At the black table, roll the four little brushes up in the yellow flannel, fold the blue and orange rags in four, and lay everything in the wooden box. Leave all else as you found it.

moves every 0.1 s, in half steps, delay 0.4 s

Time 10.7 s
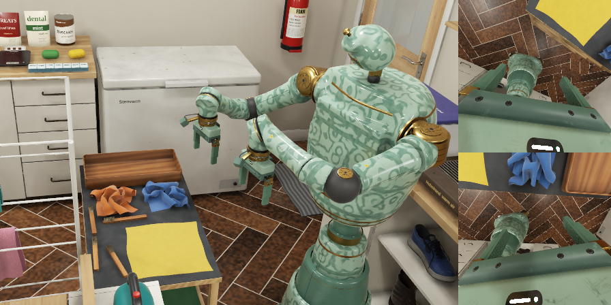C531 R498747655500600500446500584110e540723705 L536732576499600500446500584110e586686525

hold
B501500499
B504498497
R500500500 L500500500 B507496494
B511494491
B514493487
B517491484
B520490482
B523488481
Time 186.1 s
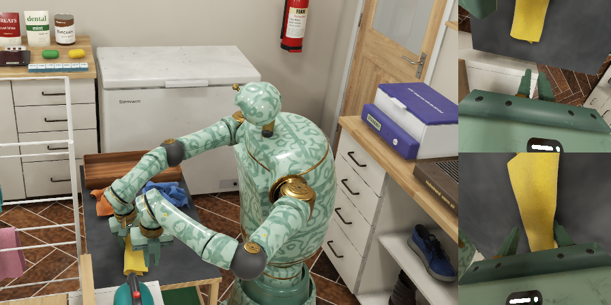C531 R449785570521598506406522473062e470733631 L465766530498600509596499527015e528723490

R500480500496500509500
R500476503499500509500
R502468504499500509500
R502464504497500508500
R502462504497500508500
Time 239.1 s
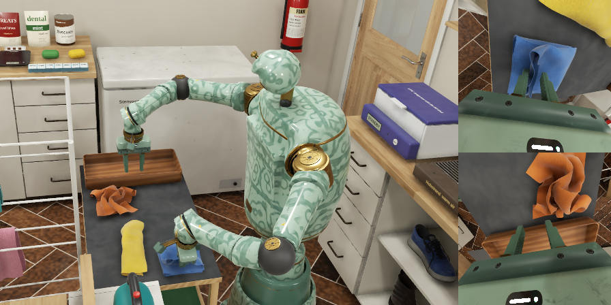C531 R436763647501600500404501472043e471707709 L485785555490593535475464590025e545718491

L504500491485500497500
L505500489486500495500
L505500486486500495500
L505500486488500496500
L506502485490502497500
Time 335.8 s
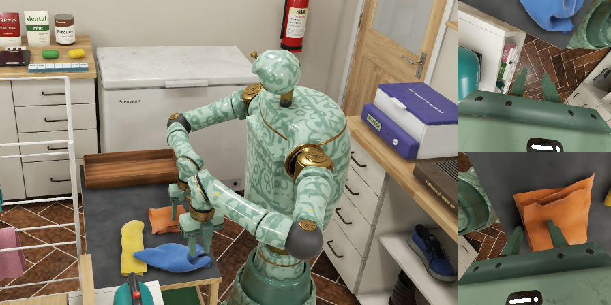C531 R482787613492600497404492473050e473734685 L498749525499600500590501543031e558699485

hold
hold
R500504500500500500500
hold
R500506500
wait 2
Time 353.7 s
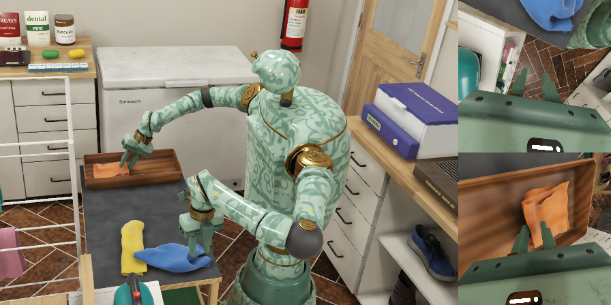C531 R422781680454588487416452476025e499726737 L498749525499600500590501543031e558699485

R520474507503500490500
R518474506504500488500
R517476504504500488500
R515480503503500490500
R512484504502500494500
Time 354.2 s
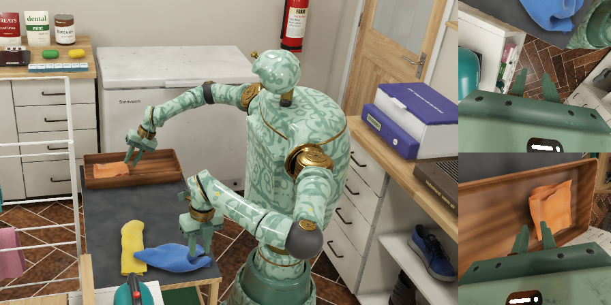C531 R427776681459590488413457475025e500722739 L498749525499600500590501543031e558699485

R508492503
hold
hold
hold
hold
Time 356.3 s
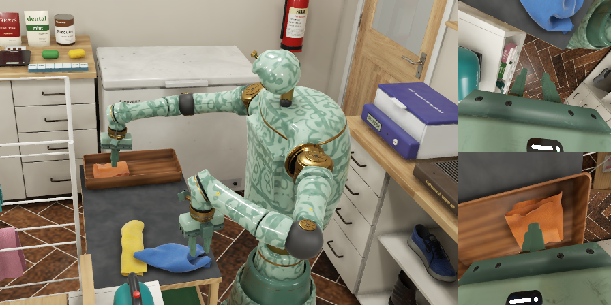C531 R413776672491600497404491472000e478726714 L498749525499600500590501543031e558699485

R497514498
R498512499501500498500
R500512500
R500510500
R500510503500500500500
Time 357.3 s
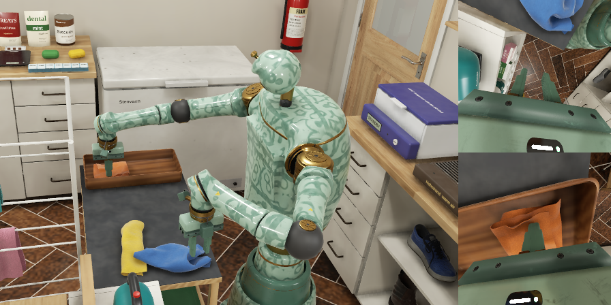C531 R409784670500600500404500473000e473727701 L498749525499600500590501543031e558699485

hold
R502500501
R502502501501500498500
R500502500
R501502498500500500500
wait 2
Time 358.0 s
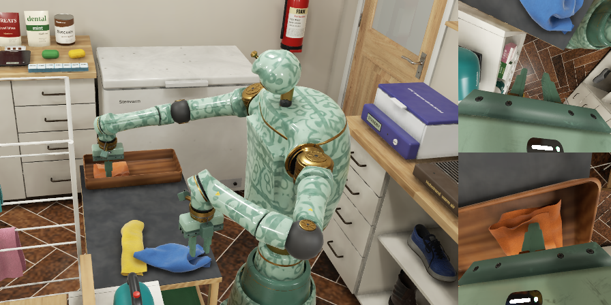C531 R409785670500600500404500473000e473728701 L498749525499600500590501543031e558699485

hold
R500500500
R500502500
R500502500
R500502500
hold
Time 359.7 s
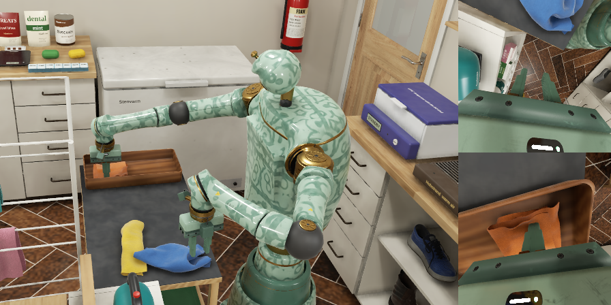C531 R407786668501600500403501477000e472728697 L498749525499600500590501543031e558699485

hold
hold
hold
R502500501
R503500502502498501500
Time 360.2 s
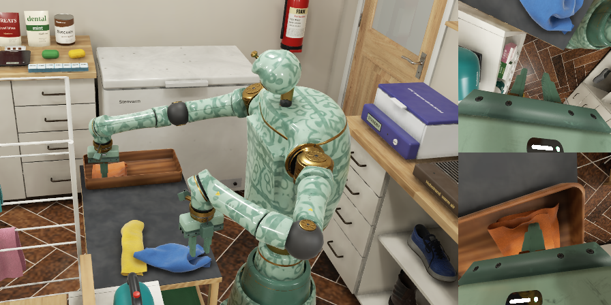C531 R405786667501600500402501481000e471727695 L498749525499600500590501543031e558699485

R505500503
R507502505500496500500
hold
R506498502
R506492502500498500500
R503486502
R502480501
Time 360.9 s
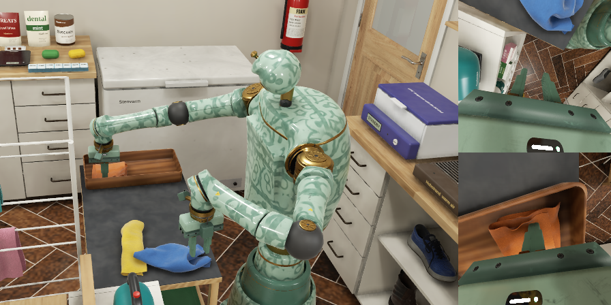C531 R406786668500600500402500479000e472727696 L498749525499600500590501543031e558699485

R501478498
R500486500
R500494500
hold
hold
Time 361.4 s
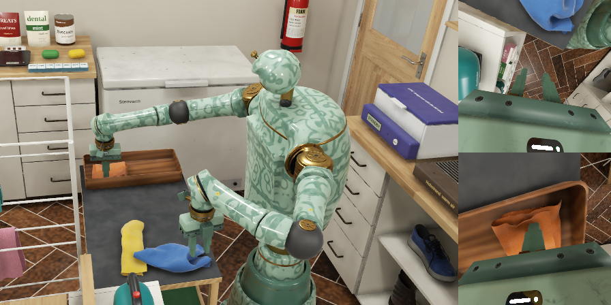C531 R406784668500600500403500477000e472727698 L498749525499600500590501543031e558699485

hold
R507478497500500500531
R512456496499500502500
R516440494499500504500
R519438494499498504500
R523446492
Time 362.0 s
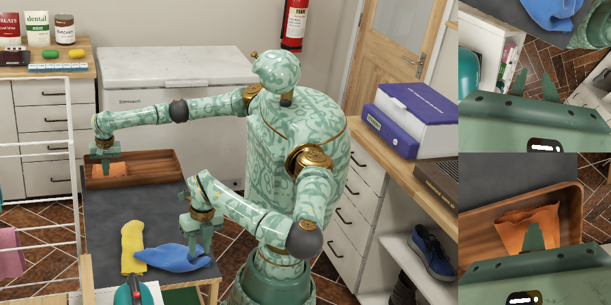C531 R407782668500600500403500477000e472726698 L498749525499600500590501543031e558699485

R525458489500498500500
R532472483500498500500
R537484479500496500500
R545490468498496499500
R551492460498496499500
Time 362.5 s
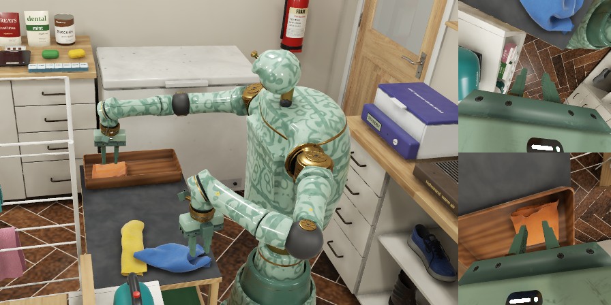C531 R411767666497600499403497476031e473722705 L498749525499600500590501543031e558699485

R558492453500494500500
R565492446501494498500
R569492441500494497500
R571494435498492499500
R573494432500492500500
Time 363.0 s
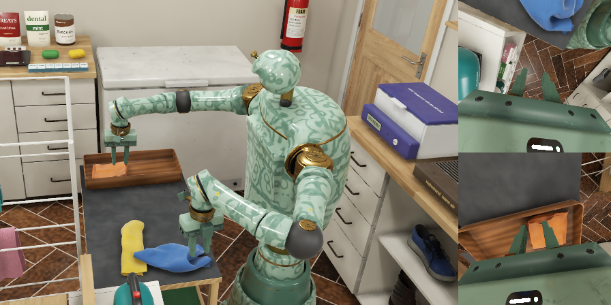C531 R423764658497600499404496473031e474721709 L498749525499600500590501543031e558699485

R574494430500492500500
R574496430498492499500
R574498430498492499500e485504455
R569498431500492497500e484504450
R566498432501490498500e485500445
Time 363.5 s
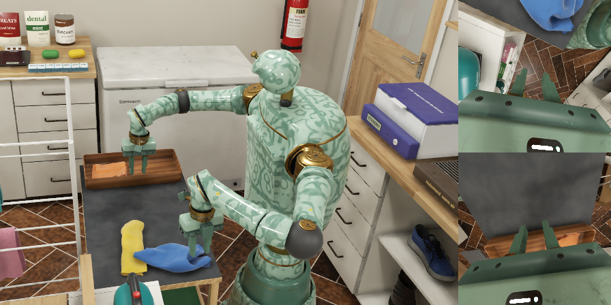C531 R441762641496600500406497467031e473720707 L498749525499600500590501543031e558699485

R566498432500490500500
R567502430498490499500
R567506427498490499500
R566510424497488500500
R568512421497488500500e502516418
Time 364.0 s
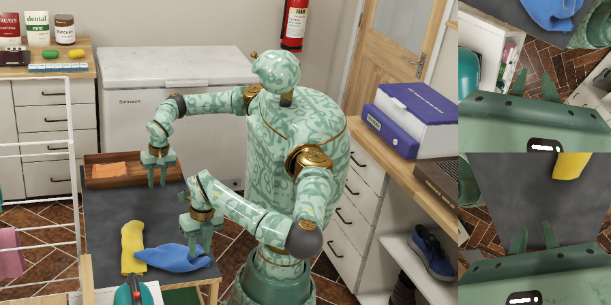C531 R460762622497600500409497459031e469719695 L498749525499600500590501543031e558699485

R567514423498488499500e509518415
R561516428500488500500e512516420
R556516432497490500500e518516427
R546516442497492500500e519518440
R538518453497492500500
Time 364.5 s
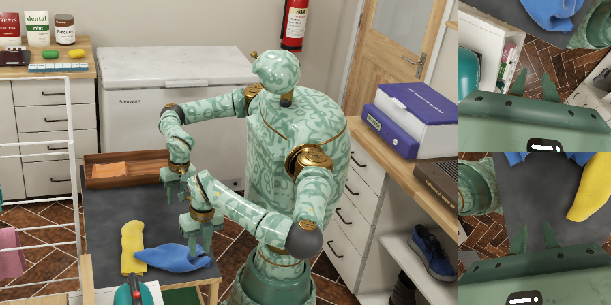C531 R478764602497600499413497450031e467720675 L498749525499600500590501543031e558699485

R529520462499492502500
R523520467
R520524472500496500500
R520526475498496499500
R515524479497496500500
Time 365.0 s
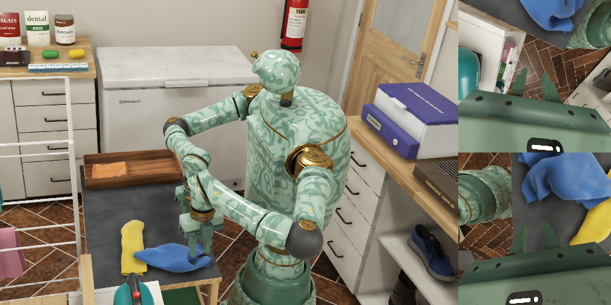C531 R491769586497600498418496443031e471725656 L498749525499600500590501543031e558699485

R513524482499496502500
R510520485
R510516490
R506508495
hold
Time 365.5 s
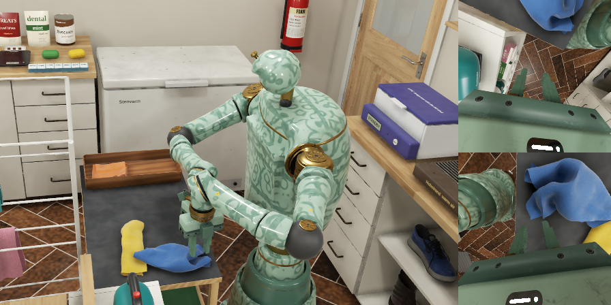C531 R495776579497600497420496440031e476730649 L498749525499600500590501543031e558699485

hold
hold
R500504500
R498510499
R498514499e509518501
R500516500
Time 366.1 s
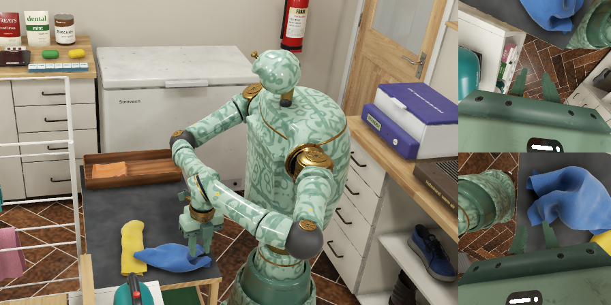C531 R497779577496600497421495439031e478732647 L498749525499600500590501543031e558699485

R500518500
R498518499501500498500
R498516499
R500514500
R502512501
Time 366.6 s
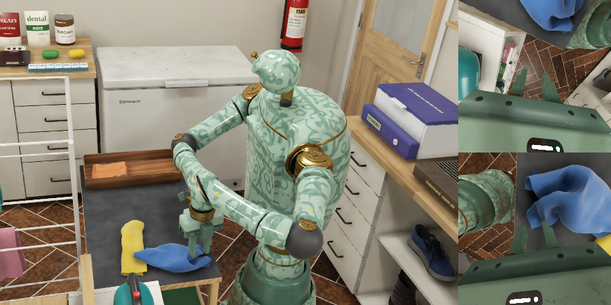C531 R497783577496600497421496439031e480735647 L498749525499600500590501543031e558699485

R502510501
R500506500
R500506500
R500506500
R500506500
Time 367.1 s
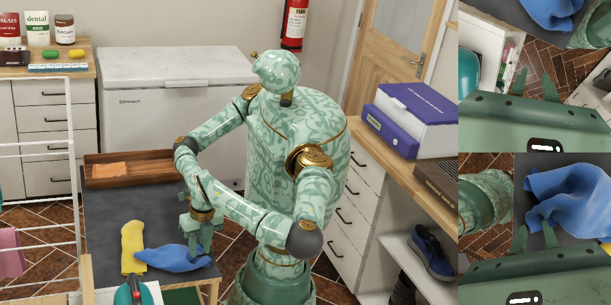C531 R496787577497600498421497439031e481738647 L498749525499600500590501543031e558699485

hold
R502502501
R502502501
hold
hold
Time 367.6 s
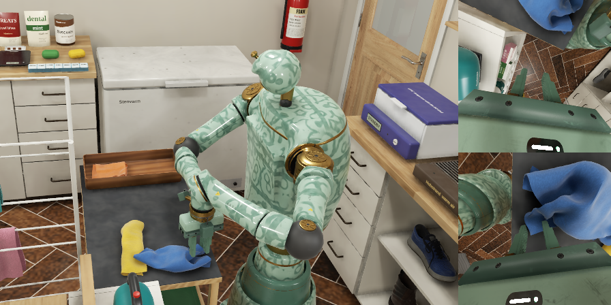C531 R496788576497600498421497439031e482739647 L498749525499600500590501543031e558699485

hold
R498502499500498500493
R497502498
R497502498500500500500
R497502498500500500493
R495502497
R497502498
R497502498
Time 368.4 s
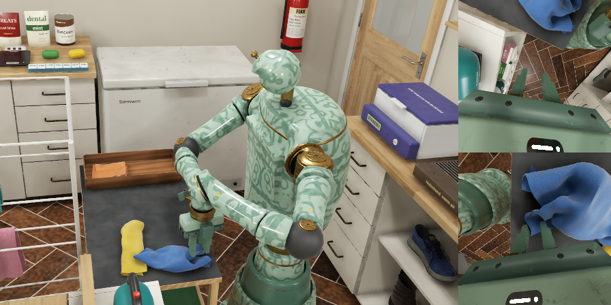C531 R496789576497600498421496438024e482739647 L498749525499600500590501543031e558699485

hold
hold
hold
R498502499500500500493
R497502498
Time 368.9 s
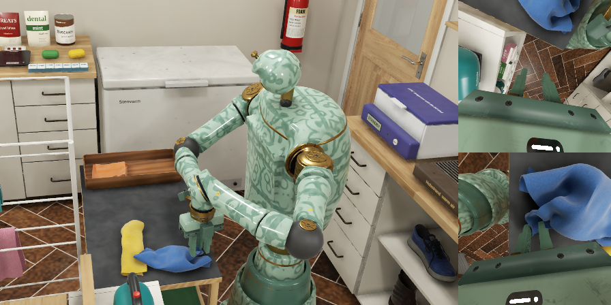C531 R495789575497600498421496438017e482739647 L498749525499600500590501543031e558699485

R497502498500500500496
R495502497
R495504497
R493504495
R492504497500500500497
hold
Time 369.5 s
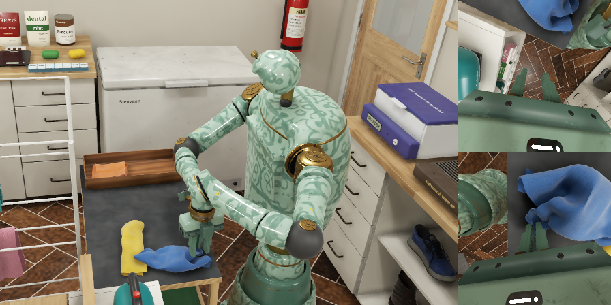C531 R495788575497600498421496438007e482738646 L498749525499600500590501543031e558699485

hold
hold
R500510503
R500510503500502500497
hold
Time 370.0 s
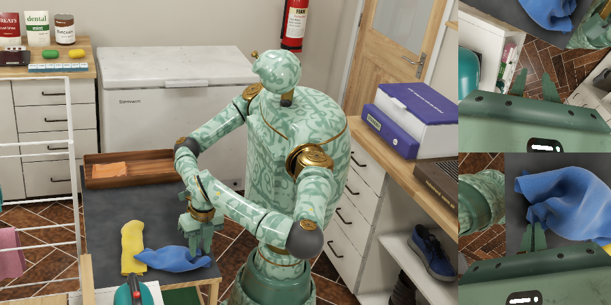C531 R493788574497600497422496438003e482738646 L498749525499600500590501543031e558699485

hold
R500500503
R501492506
R500484507502502501500
R500478507
R500480510500504500500
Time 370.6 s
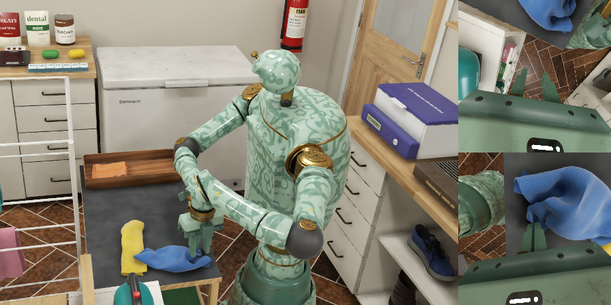C531 R493787574497600497421496439002e482738646 L498749525499600500590501543031e558699485

R500484514501506498500
R498486520501508498500
R496486527500510500500
R495488531500512500500
R497488535501512498500e487496528
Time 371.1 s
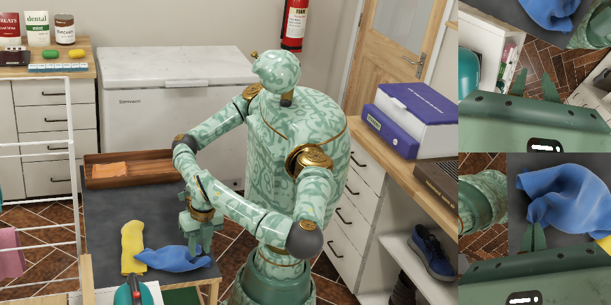C531 R493784576497600498420496440002e480735647 L498749525499600500590501543031e558699485

R495490538501512498500
R495494538503512500500
R494496535503512500500
R496496534500510500500
R496498534500510500500
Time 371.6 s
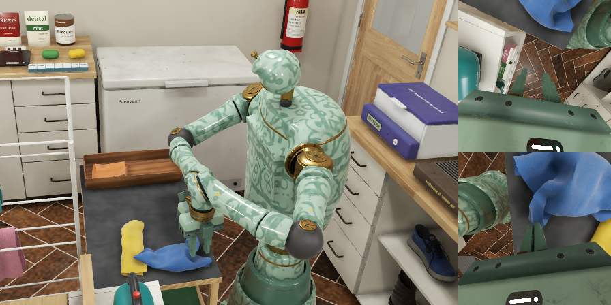C531 R492780583497600498415496448002e476733653 L498749525499600500590501543031e558699485

R496500534500510500500
R494502533501508498500
R494502533501508498500
R494502535500508500500
R494502535500508500500e499506536
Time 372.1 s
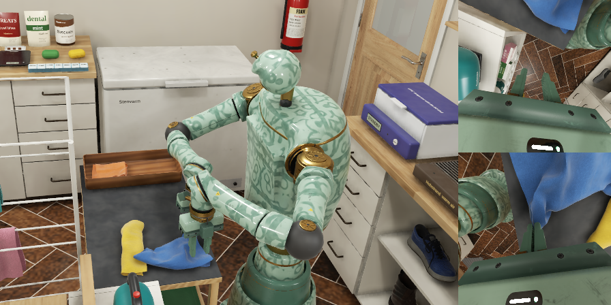C531 R491779592497600499410497457002e473731662 L498749525499600500590501543031e558699485

R494504535500508500500
R494504533500508500500
R495504531500508500500
R495502531500506500500
R496502527500506500500
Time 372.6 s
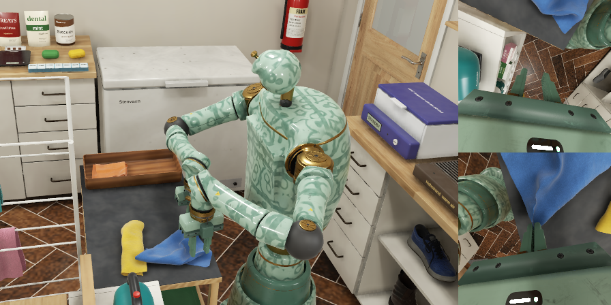C531 R489780602497600499406497465002e471732673 L498749525499600500590501543031e558699485

R495502524
R496502519500504500500
R498502513500504500500
R500500507
hold
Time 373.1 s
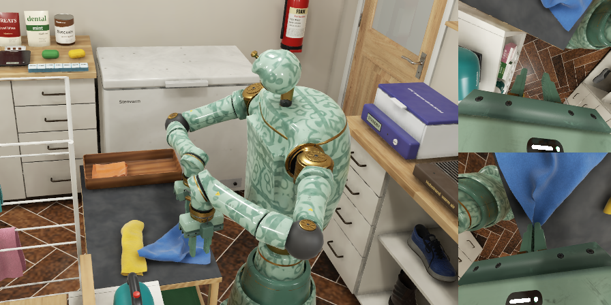C531 R488781610497600499405497470002e471732680 L498749525499600500590501543031e558699485

hold
hold
L501504513500502500507
L503510527500506500500
L504516535500508500500
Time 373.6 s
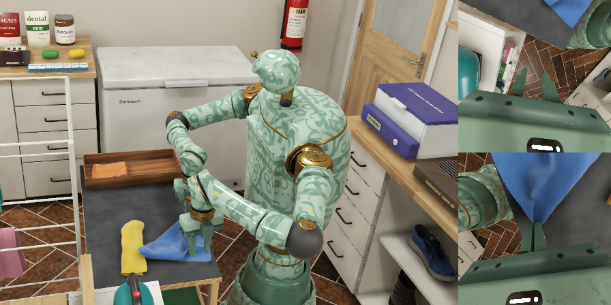C531 R487781613497600499404497472002e471732683 L498749525499600500590501543031e558699485

L505518541500510500500
L506518546500510500500
L507520549499510502500
L506522551500512503500
L507522549502512501500
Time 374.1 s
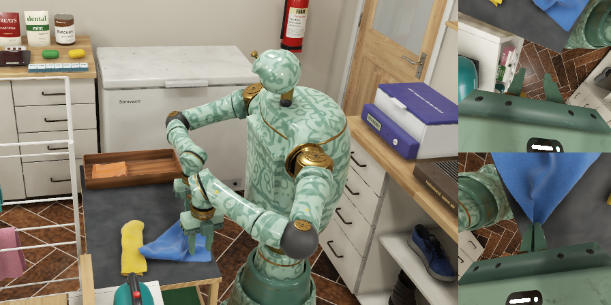C531 R487781613497600499404497472002e471731683 L499752531499600500592501539038e556700485

L506524546500512500500
L505524545500512500500
L505524541500510500500
L507522535502510501500
L506522529500508503500
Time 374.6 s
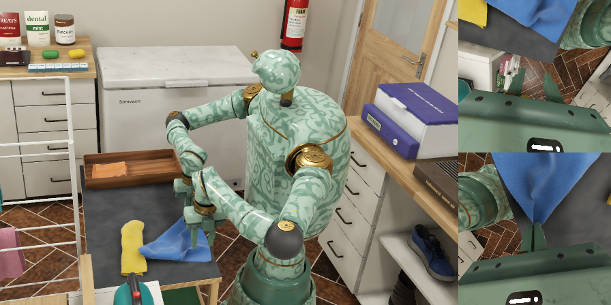C531 R487781613497600499404497472002e471731683 L500758545499600499596502528038e546704489

L506524526499508502500
L507526525500508500500
L507528525500508500500
L507530522502508501500
L506530519502508501500e493532510
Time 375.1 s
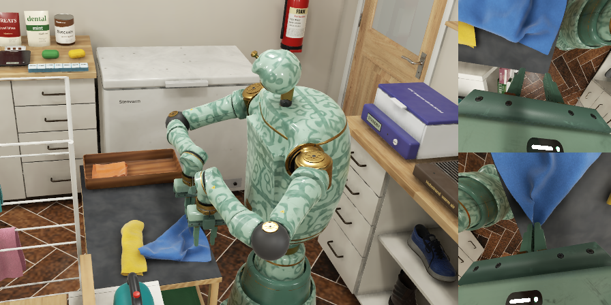C531 R487781613497600499404497472002e471731683 L501765554498600499598502520038e539708492

L506528519500506500500
L504526518500506500500
L504524515499506502500
R502500501 L505522513500504503500
L505518511502504501500
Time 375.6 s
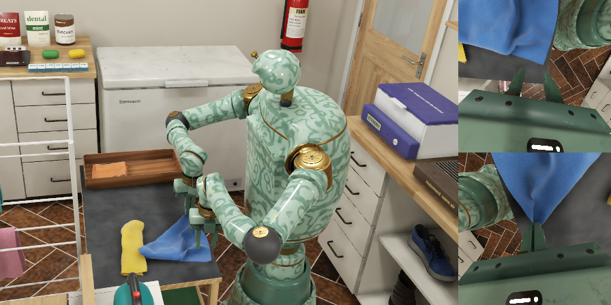C531 R487781613497600499404497472002e471732683 L503773559498600500599502513038e536714494

L503512510
L501506506500502500500
L502502501
hold
hold
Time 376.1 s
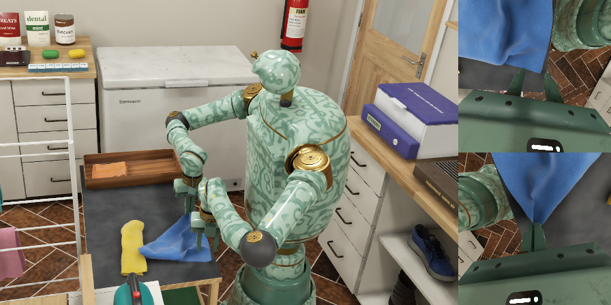C531 R487781613497600499404497472002e471732683 L503779563497600500600503509038e535719497

L502504501500500500497
L502510501
L501514498
L503516500
L503518500
L503518500
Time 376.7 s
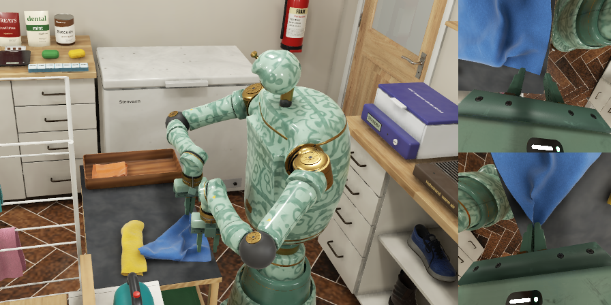C531 R487781613497600499404497472002e471732683 L504780563497600500600503508035e534720497

L503516500
L500514500
L500510500
L500508500
L502508501
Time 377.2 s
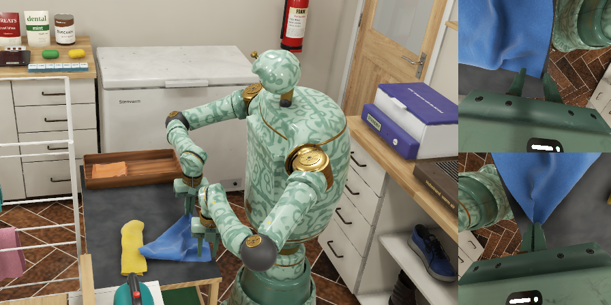C531 R487781613497600499404497472002e471732683 L504784563497600500600503508035e535723498

L502508501
L502506501
L500504500
L500504500
hold
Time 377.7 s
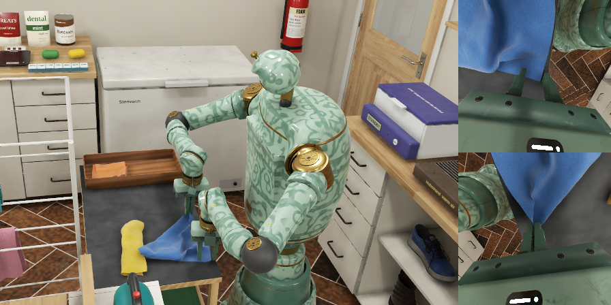C531 R487781613497600499404497472002e471732683 L504787563497600500600503508035e536725498

L500504500
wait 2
L497504500500500500493
L496504499
L493504500500500500493
L494504501500500500493
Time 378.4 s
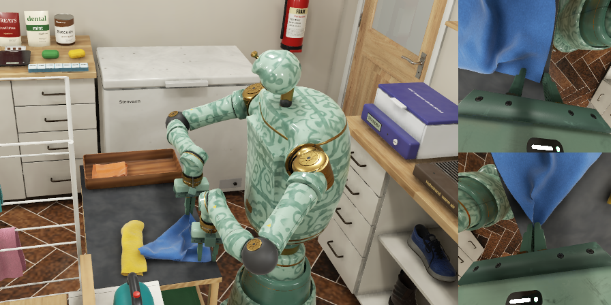C531 R487781613497600499404497472002e471732683 L504788563497600500600503508035e536725498

L493504500
L494504501500500500497
hold
L497504500502500501503
hold
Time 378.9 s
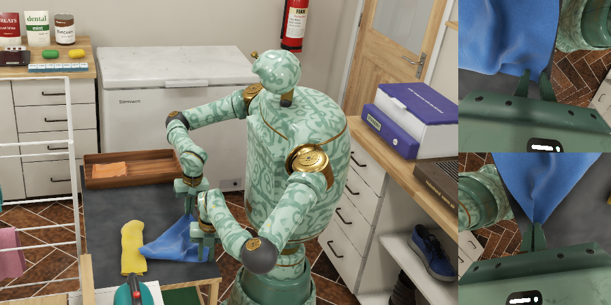C531 R487781613497600499404497472002e471732683 L503788563496600500600504508020e536725498

L497504500500500500500
hold
hold
L496504499500500500493
hold
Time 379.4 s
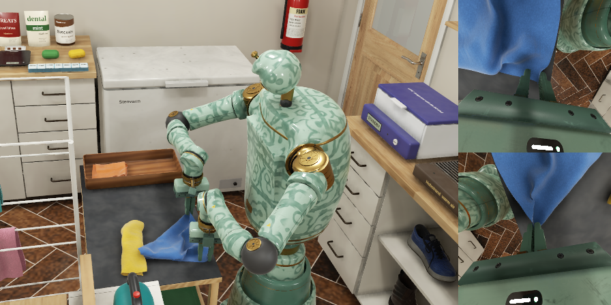C531 R487781613497600499404497472002e471732683 L502788563496600500600504508018e536725498

L494504501500500500495
L491504499
L490504497502500501497
L490504497
L494504498499500502497
